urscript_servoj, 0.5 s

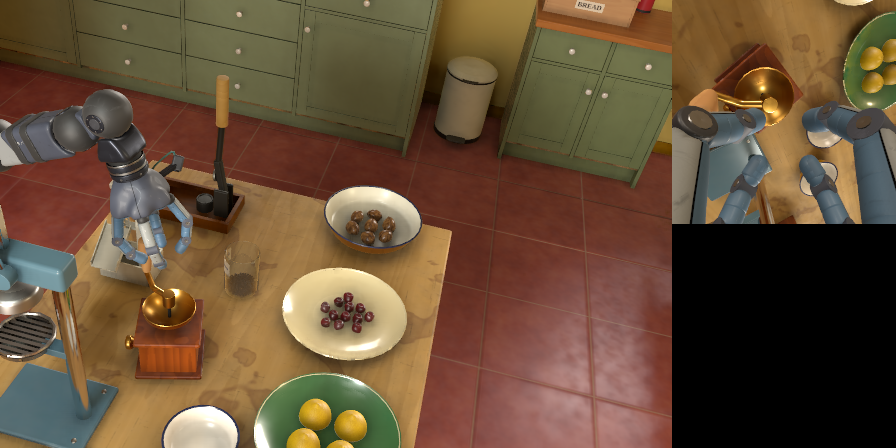R joints 42 16 111 0 -110 58, 323 -290 261, 22 -20 -95, -19 -97 16, 46, tips 0 -31 147, 31 0 146, 0 31 147, -31 0 147. Torso joints 677. Base. Camera 174 -1194 1079, 36 69 -63, 92 -37 11
servoj([0.7323, 0.2744, 1.9434, -0.0018, -1.9124, 1.0106])
rq_move(177)
set_thumb([0.000, -0.031, 0.147])
set_index([0.031, 0.000, 0.146])
set_middle([0.000, 0.031, 0.147])
set_ring([-0.031, 0.000, 0.147])
set_torso([0.677])
set_base([0.000, 0.000, 0.0000])

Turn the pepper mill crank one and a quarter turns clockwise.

servoj([0.7498, 0.3139, 1.8396, -0.0114, -1.8754, 1.1060])
